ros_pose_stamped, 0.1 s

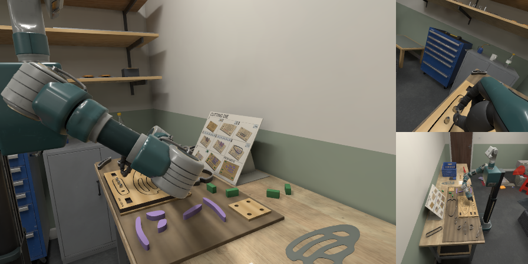R 274 159 96, -36 21 -91, -22 93 30, 1, tips 16 35 124, 16 57 126, 7 44 66, -10 42 59, -22 41 53. Base. Camera 108 -782 416, 46 87 -19, 88 -48 -5
pose: {position: {x: 0.2744, y: 0.1589, z: 0.0958}, orientation: {x: 0.138, y: -0.967, z: -0.133, w: 0.168}}
gripper: {position: 0.0010}
thumb: {thumb_x: 0.0156, thumb_y: 0.0347, thumb_z: 0.1241}
index: {index_x: 0.0158, index_y: 0.0569, index_z: 0.1259}
middle: {middle_x: 0.0066, middle_y: 0.0444, middle_z: 0.0661}
ring: {ring_x: -0.0101, ring_y: 0.0420, ring_z: 0.0588}
little: {little_x: -0.0216, little_y: 0.0409, little_z: 0.0532}
base: {forward: 0.0000, left: 0.0000, turn_left: 0.000}

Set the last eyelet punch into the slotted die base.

pose: {position: {x: 0.2681, y: 0.1327, z: 0.0888}, orientation: {x: 0.170, y: -0.928, z: -0.143, w: 0.298}}
gripper: {position: 0.0000}
thumb: {thumb_x: 0.0163, thumb_y: 0.0414, thumb_z: 0.1223}
index: {index_x: 0.0168, index_y: 0.0504, index_z: 0.1240}
middle: {middle_x: 0.0065, middle_y: 0.0446, middle_z: 0.0661}
ring: {ring_x: -0.0101, ring_y: 0.0420, ring_z: 0.0585}
little: {little_x: -0.0213, little_y: 0.0412, little_z: 0.0530}
